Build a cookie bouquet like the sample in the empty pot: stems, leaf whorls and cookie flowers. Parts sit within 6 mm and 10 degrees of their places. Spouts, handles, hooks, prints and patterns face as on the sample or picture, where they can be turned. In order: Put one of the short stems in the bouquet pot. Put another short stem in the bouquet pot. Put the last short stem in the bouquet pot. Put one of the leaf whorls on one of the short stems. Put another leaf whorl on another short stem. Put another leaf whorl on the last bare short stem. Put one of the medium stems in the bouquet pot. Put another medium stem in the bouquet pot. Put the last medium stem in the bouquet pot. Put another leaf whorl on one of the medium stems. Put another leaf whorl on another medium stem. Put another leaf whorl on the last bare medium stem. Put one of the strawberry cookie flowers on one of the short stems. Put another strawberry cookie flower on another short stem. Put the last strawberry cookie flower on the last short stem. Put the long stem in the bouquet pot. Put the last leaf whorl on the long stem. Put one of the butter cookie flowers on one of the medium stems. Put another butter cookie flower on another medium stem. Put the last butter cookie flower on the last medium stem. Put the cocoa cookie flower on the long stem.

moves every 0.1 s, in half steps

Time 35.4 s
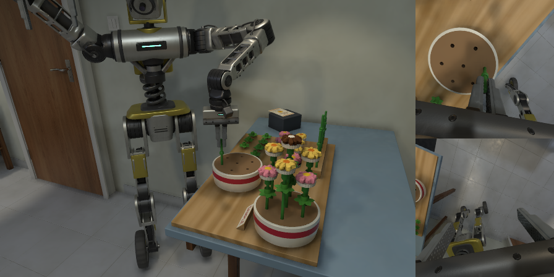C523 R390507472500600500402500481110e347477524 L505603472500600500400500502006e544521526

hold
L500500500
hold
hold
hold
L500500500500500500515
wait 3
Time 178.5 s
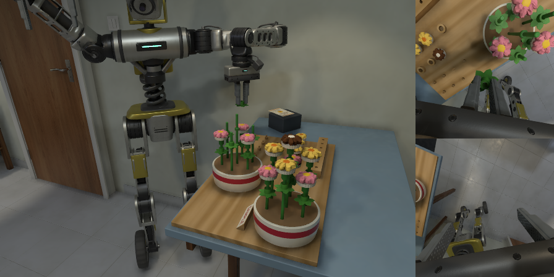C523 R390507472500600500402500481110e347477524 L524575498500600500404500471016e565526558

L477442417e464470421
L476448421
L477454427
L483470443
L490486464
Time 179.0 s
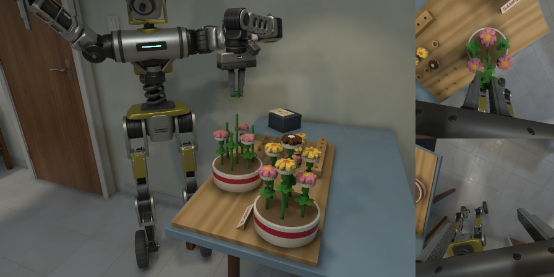C523 R389507472500600500402500481110e347477524 L518562478500600500404500471016e554519539

L496496485
hold
L500500500
hold
L501502498
L501512498
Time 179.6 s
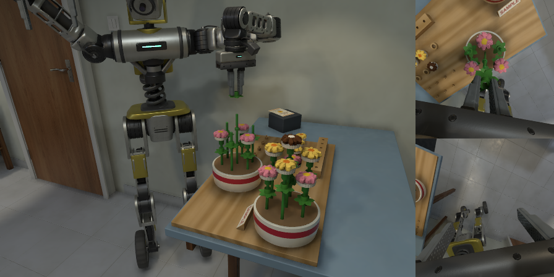C523 R390507472500600500402500481110e347477524 L517561476500600500404500471016e553519537

L502526497
L505544496
L504556498
L501548498
L500534500
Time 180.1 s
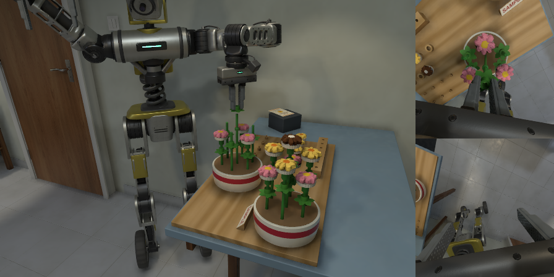C523 R390507472500600500402500481110e347477524 L518573475500600500404500471016e554523537

L500522500
L500518500
L499522497
L499530497
L499536497
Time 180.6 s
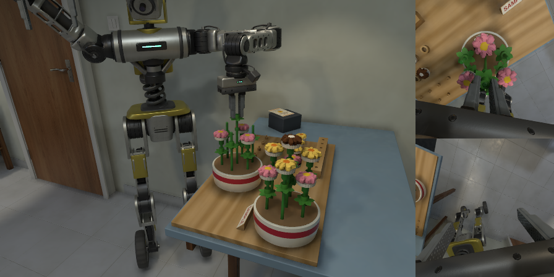C523 R390507472500600500402500481110e347477524 L518580475500600500404500471016e554526537

L499538494
L499536494
L499528497
L499514497
L501504498
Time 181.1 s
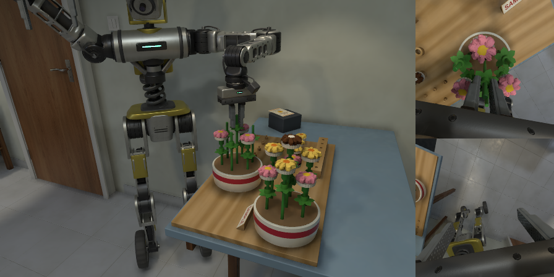C523 R390507472500600500402500481110e347477524 L517587474500600500404500471016e554529536

hold
hold
L500500500
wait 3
L500500500500500500540
L500500500500500500540
L500500500500500500534
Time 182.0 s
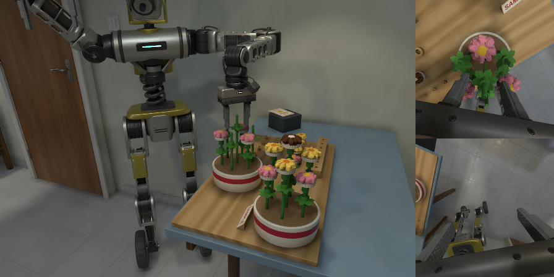C523 R390507472500600500402500481110e347477524 L517587474500600500404500471057e554530536

hold
L500494500
L500482500
L500460500
L500434500
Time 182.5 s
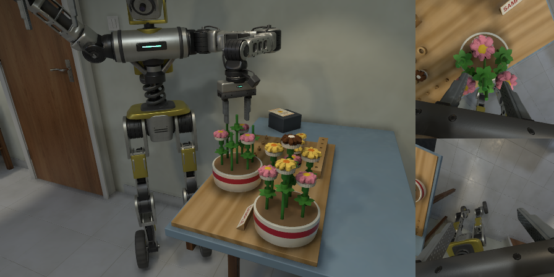C523 R390507472500600500402500481110e347477524 L518581474500600500404500471058e554528536

L507424504
L522444515
L541478528
L564516541
L576542549
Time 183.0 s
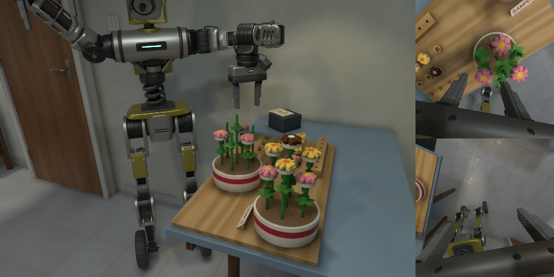C523 R390507472500600500402500481110e347477524 L529574481500600500404500471058e558525544

L578554552
L576558551
L575562550
L575564550
L573564549
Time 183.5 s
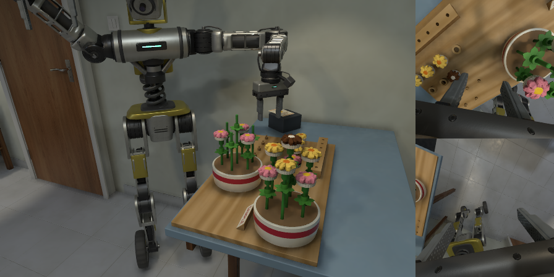C523 R390507472500600500402500481110e347477524 L550591495500600500404500471058e566531563

L571566548
L571568548
L571568545
L571568545
L568570546
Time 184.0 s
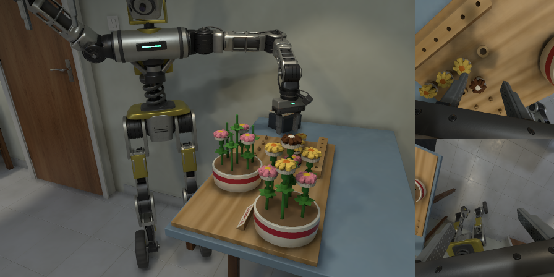C523 R390507472500600500402500481110e347477524 L570610508500600500404500471058e568534577

L563568542
L553560536
L535546523
L518528512
L505512503
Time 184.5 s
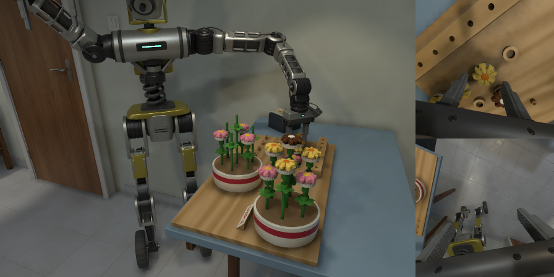C523 R390507472500600500402500481110e347477524 L580623515500600500404500471058e568536579

hold
hold
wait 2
L501508498
L501518498
L498530499e501500481
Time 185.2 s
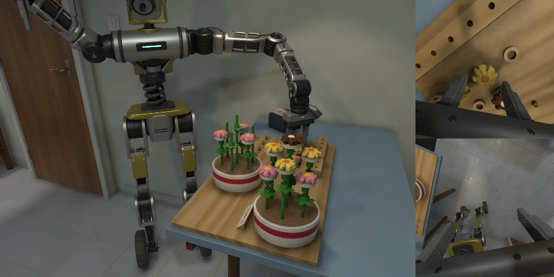C523 R390507472500600500402500481110e347477524 L580625515500600500404500471058e568537578

L500538500e498506482
L501532498e498510484
L501524503
L501510498
hold
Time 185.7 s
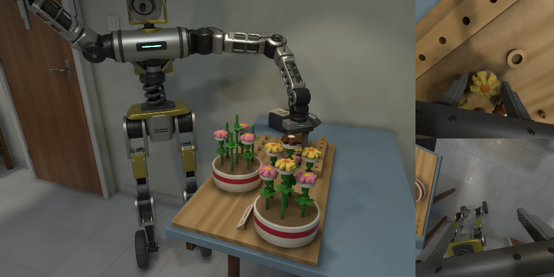C523 R390507472500600500402500481110e347477524 L580632515500600500404500471058e568538575

hold
hold
L500500500500500500496
hold
L500500500500500500496
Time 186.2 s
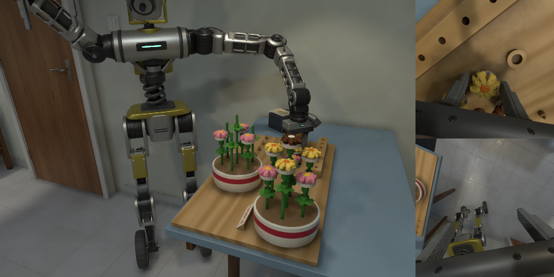C523 R390507472500600500402500481110e347477524 L580632515500600500404500471050e568538575

hold
L500500500500500500496
hold
L500500500500500500496
hold
L500492500500500500496
L500480500
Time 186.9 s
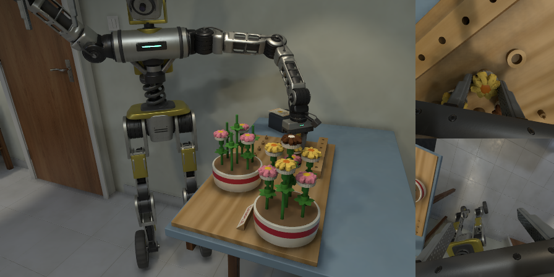C523 R390507472500600500402500481110e347477524 L580631515500600500404500471045e568538575

L497460498
L490436493
L478422483
L460424470502502501500
L446428459
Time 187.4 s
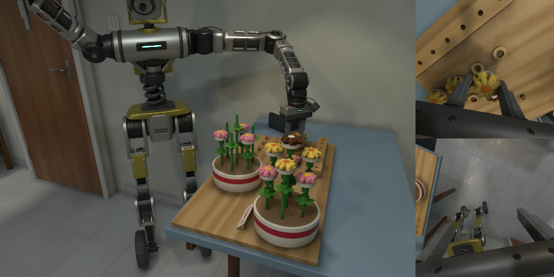C523 R390507472500600500402500481110e347477524 L575614511500600500404500471045e568534579

L440430453500502500500
L439432454500504500500
L438436453
L436438452500502500500
L434438451500504500506
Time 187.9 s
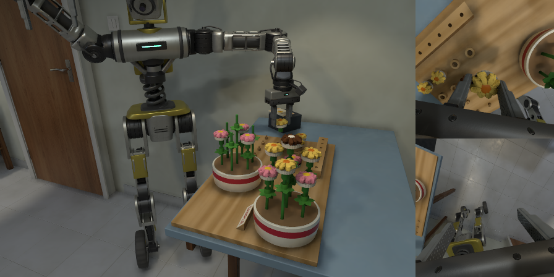C523 R390507472500600500402500481110e347477524 L558596498500600500403500474044e567532569

L435440449e490482443
L435442449502504501500e484478438
Re500498500 L434442448500504500500e480480436
L431444449500504500500e476480438
L431446449
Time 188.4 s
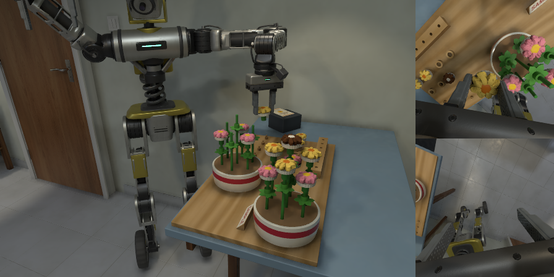C523 R390507472500600500402500482110e347477524 L539579484500600500403500478044e562527552

L431448449500504500500
L429452445
L427458444
L429472445499502502500
L434490448
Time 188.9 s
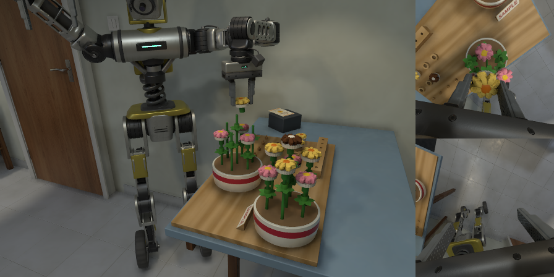C523 R389507472500600500402500481110e347477524 L519567469500600500402500480044e550522533

L451508462500502500500
L475522480
L492522494
L498512499
hold
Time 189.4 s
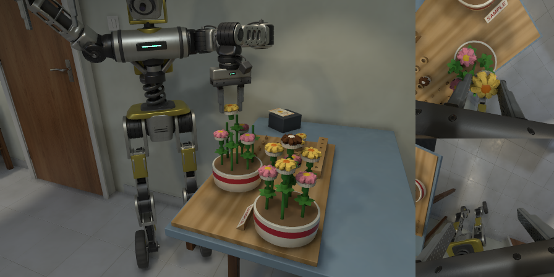C523 R390507472500600500402500481110e347477524 L512571463500600500402500481044e545523527

hold
hold
L503510495497500505500
L504522491496500509500
L503534492495500511500
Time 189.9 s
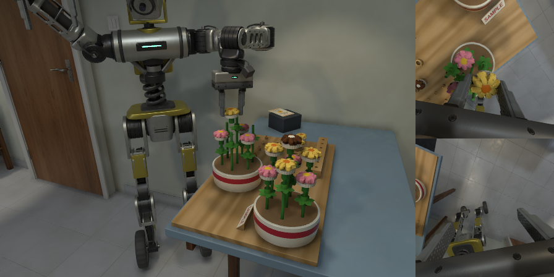C523 R390507472500600500402500481110e347477524 L512574462495600498402495481044e546525527

L501540496496500509500
L498532499498500506500
L500520500
L500516500
L500516500
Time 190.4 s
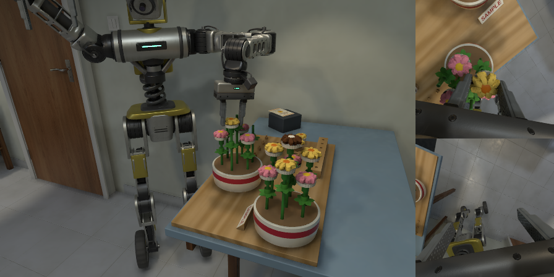C523 R390507472500600500402500481110e347477524 L512581462492600497402491481044e547529529

L500518500
L500520500
L502522501
L502520501
L502514501
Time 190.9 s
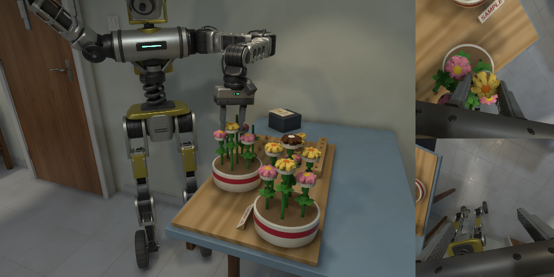C523 R390507472500600500402500481110e347477524 L512585462491600497402491481044e547531529

hold
hold
L500500500500500500500
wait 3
L501500498500500500513
hold
L500500500
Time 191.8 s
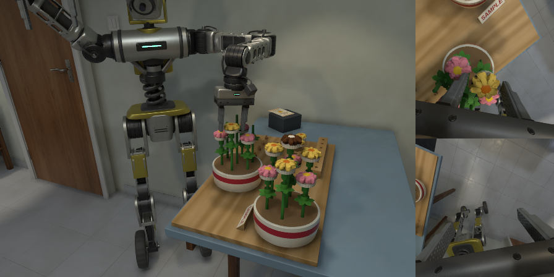C523 R390507472500600500402500481110e347477524 L512585461491600497402491481057e547531529

hold
hold
L500490500
L500478500
L502454501501500498500
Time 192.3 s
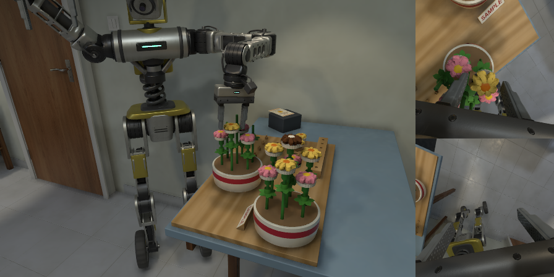C523 R390507472500600500402500481110e347477524 L512583462491600497402491481057e547530529

L505430503502500497500
L523436520502500494500
L544462542502500494500
L565490558502498497500
L573510566502498497500
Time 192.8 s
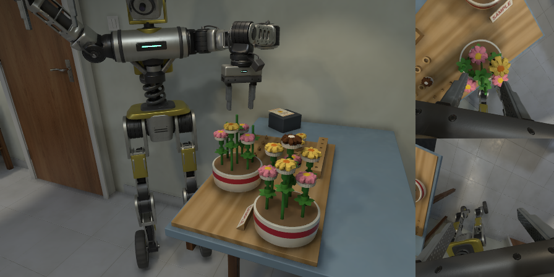C523 R390507472500600500402500481110e347477524 L521570470496600498402495480057e553525536

L574526569504498493500
L574534569503496492500
L573538566
L572542565501498498500
L570544564503496499500
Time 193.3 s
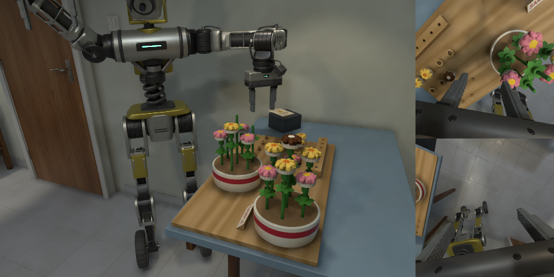C523 R390507472500600500402500481110e347477524 L542580489500600499403500478057e565529557

L570546564
L568548563500498500500
L567548562500496500500
L567550562500496500500
L567554562
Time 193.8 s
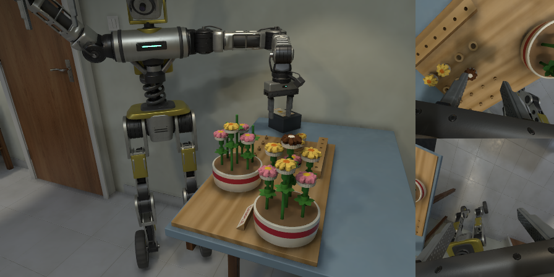C523 R390507472500600500402500481110e347477524 L561593506500600500403500474057e568532578

L565556561500496500500
L564556560
L563560557
L561564556500498500500
L556564552500496500500
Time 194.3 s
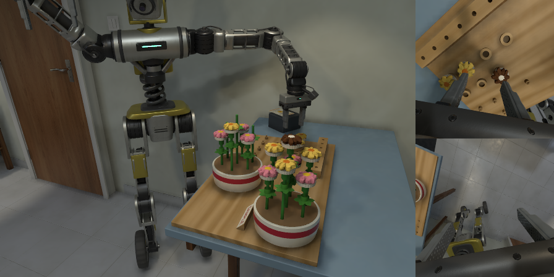C523 R390507472500600500402500481110e347477524 L579610523500600500404500472057e568532590

L549564545
L533554530
L516538516
L506520506
hold
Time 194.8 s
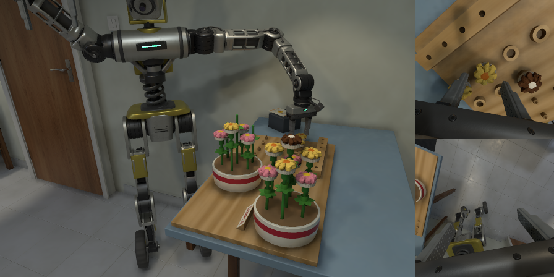C523 R390507472500600500402500481110e347477524 L587623530500600500404500471057e568533590

hold
L501500498
hold
L498504499
L498510499
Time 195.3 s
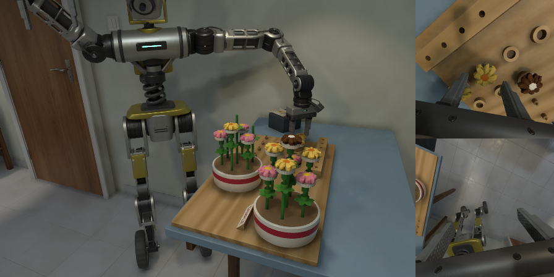C523 R390507472500600500402500481110e347477524 L587623530500600500404500471057e568533590

L498522499
L500534500
L500538500
L501530498
L500518500
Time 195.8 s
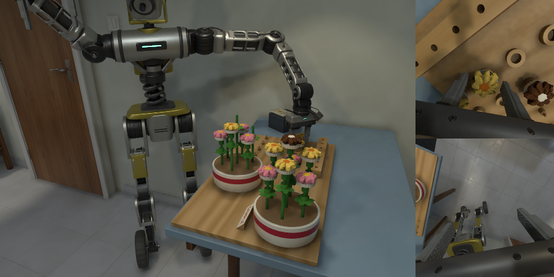C523 R390507472500600500402500481110e347477524 L587631530500600500404500471057e568535586

hold
L500502500
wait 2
L500500500500500500496
hold
L500500500500500500496
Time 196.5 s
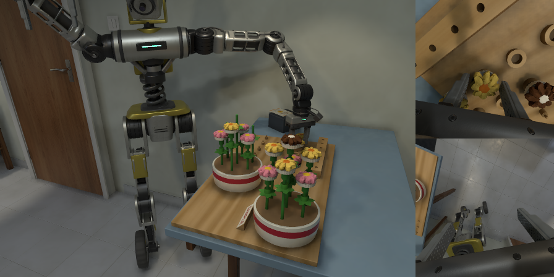C523 R390507472500600500402500481110e347477524 L587632530500600500404500471053e568535586

hold
L500500500500500500496
hold
L500500500500500500496
hold
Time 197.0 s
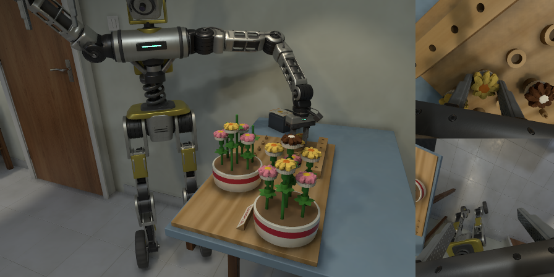C523 R390507472500600500402500481110e347477524 L587632530500600500404500471044e568535586

L500500500500500500496
hold
L500494500
L500480500
L497462498
L486444493500498500500
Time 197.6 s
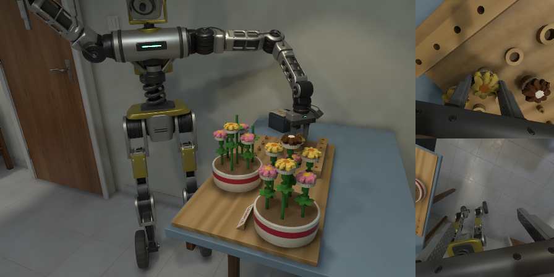C523 R390507472500600500402500481110e347477524 L587628530500600500404500471043e568534588

L468432483
L445432468500496500500
L429438459500494500500
L422440455500494500500
L420442454502494501500
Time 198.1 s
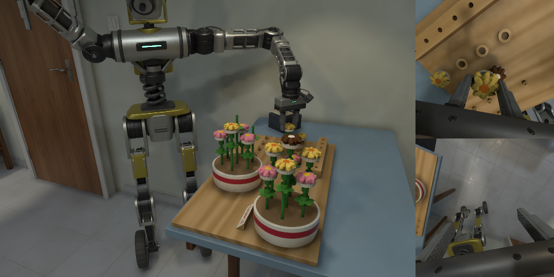C523 R390507472500600500402500481110e347477524 L571609521500600500406500467043e568532590

L420442454502494501500
Re500500500 L420444454500494500500e502496458
L419446455500492500500
L420444454500492500500
L420446454501492503500
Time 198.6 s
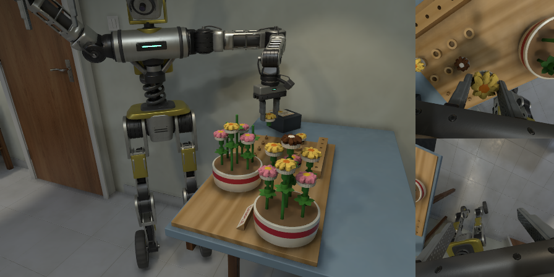C523 R390507472500600500402500481110e347477524 L549594508501600500408501461043e568531577

L419446452499492502500
L419446452500492500500
L418448454500494500500
L419448452500494500500
L419450452500494500500e470474419
